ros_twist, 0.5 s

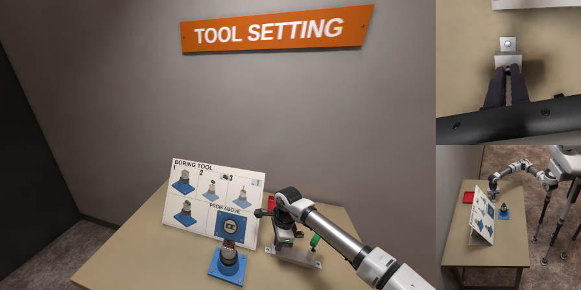R 679 -197 45, 0 0 -100, 100 -5 0, 9. Base. Camera 262 5 637, 91 5 -41, 5 -100 0

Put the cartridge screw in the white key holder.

twist: {linear: {x: 0.000, y: 0.000, z: -0.012}, angular: {x: 0.00, y: 0.00, z: 0.00}}
gripper: {position: 0.022}
cmd_vel: {linear: {x: 0.000, y: 0.000}, angular: {z: 0.000}}
